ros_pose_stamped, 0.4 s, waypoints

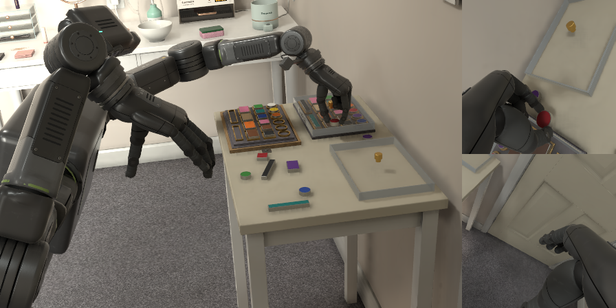R 368 -329 263, 0 0 -100, 100 0 0, 96, tips 15 -12 123, 21 106 124, 4 106 125, -13 107 122, -28 104 102. L 729 274 58, 2 -1 -100, -85 52 -2, 12, tips 15 -27 124, 15 -64 125, 6 -44 68, -9 -40 61, -21 -39 55. Base. Camera 478 -1168 684, -1 90 -44, 100 -2 -8
right_pose: {position: {x: 0.3678, y: -0.3294, z: 0.2632}, orientation: {x: -0.707, y: -0.707, z: -0.001, w: 0.001}}
right_gripper: {position: 0.0960}
right_thumb: {thumb_x: 0.0149, thumb_y: -0.0120, thumb_z: 0.1231}
right_index: {index_x: 0.0211, index_y: 0.1056, index_z: 0.1242}
right_middle: {middle_x: 0.0039, middle_y: 0.1063, middle_z: 0.1253}
right_ring: {ring_x: -0.0125, ring_y: 0.1067, ring_z: 0.1216}
right_little: {little_x: -0.0282, little_y: 0.1043, little_z: 0.1022}
left_pose: {position: {x: 0.7287, y: 0.2744, z: 0.0579}, orientation: {x: -0.490, y: 0.872, z: -0.009, w: 0.006}}
left_gripper: {position: 0.0116}
left_thumb: {thumb_x: 0.0149, thumb_y: -0.0274, thumb_z: 0.1243}
left_index: {index_x: 0.0153, index_y: -0.0640, index_z: 0.1255}
left_middle: {middle_x: 0.0061, middle_y: -0.0440, middle_z: 0.0681}
left_ring: {ring_x: -0.0094, ring_y: -0.0405, ring_z: 0.0607}
left_little: {little_x: -0.0207, little_y: -0.0393, little_z: 0.0546}
base: {forward: 0.0000, left: 0.0000, turn_left: 0.000}

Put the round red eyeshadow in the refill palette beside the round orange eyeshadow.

right_pose: {position: {x: 0.3681, y: -0.3286, z: 0.2631}, orientation: {x: -0.707, y: -0.707, z: 0.000, w: 0.001}}
left_pose: {position: {x: 0.6494, y: 0.3296, z: 0.0594}, orientation: {x: -0.471, y: 0.882, z: -0.010, w: 0.003}}
left_gripper: {position: 0.0000}
left_thumb: {thumb_x: 0.0158, thumb_y: -0.0342, thumb_z: 0.1228}
left_index: {index_x: 0.0161, index_y: -0.0582, index_z: 0.1240}
left_middle: {middle_x: 0.0061, middle_y: -0.0440, middle_z: 0.0659}
left_ring: {ring_x: -0.0104, ring_y: -0.0415, ring_z: 0.0589}
left_little: {little_x: -0.0205, little_y: -0.0402, little_z: 0.0539}
base: {forward: 0.0000, left: 0.0002, turn_left: 0.000}
